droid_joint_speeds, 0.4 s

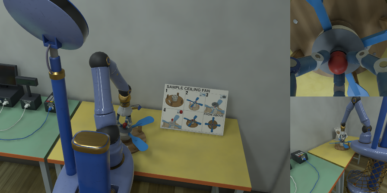R joints -33 24 -39 132 28 33 158, 395 -9 124, 0 0 -100, -99 10 0, 28, tips 0 -23 147, 18 11 147, -18 12 147. Torso joints 594. Base. Camera -931 -302 1210, 83 11 -54, 16 -99 4

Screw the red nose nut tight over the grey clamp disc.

[0.42, -0.10, 0.48, -0.01, -0.37, -0.08, -1.64, 0.72, 0.000, -0.013, -0.002, 0.017, 0.011, 0.001, -0.016, 0.009, -0.002, 0.000, 0.000, 0.000, 0.000]
